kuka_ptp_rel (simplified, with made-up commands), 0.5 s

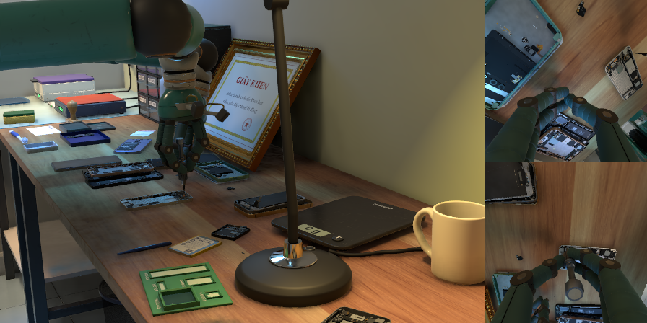R joints 111 54 -82 100 92 -82 -116, 513 -101 76, 1 0 -100, -99 -10 -1, 4, tips 0 -10 145, 12 10 146, -12 12 146. L joints 105 34 -73 58 -79 91 -91, 564 42 38, -28 -12 -95, -70 -65 29, 0, tips 0 6 145, 12 -4 146, -12 -3 146. Torso joints 381. Base. Camera 71 -1256 391, 43 87 -25, 90 -45 -2

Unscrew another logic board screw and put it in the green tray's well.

R: PTP_REL {A1 -0.28, A2 0.50, A3 0.18, A4 1.01, A5 -0.23, A6 0.33, A7 55.49}
R: GRIP(0.0)
R: SET_thumb({thumb_x 0.0, thumb_y 4.1, thumb_z -2.0})
R: SET_index({index_x 0.0, index_y -3.0, index_z -1.0})
R: SET_middle({middle_x 0.0, middle_y -4.8, middle_z -2.8})
L: PTP_REL {A1 -0.05, A2 -0.10, A3 -0.03, A4 -0.13, A5 -0.02, A6 -0.02, A7 -0.06}
